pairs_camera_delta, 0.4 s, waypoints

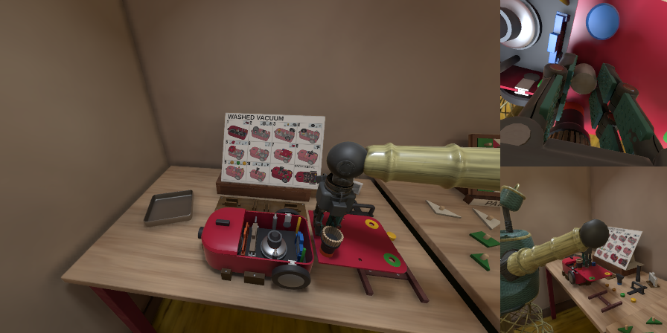R 224 181 537, -1 85 53, 99 8 -12, 27. Base. Camera 628, 0 -85 -52

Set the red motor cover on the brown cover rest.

position x=+117 y=+85 z=+26 rotation rx=-0.2 ry=+0.4 rz=-0.3 grip=-10 | base forward=+0 left=+0 turn_left=+0.0
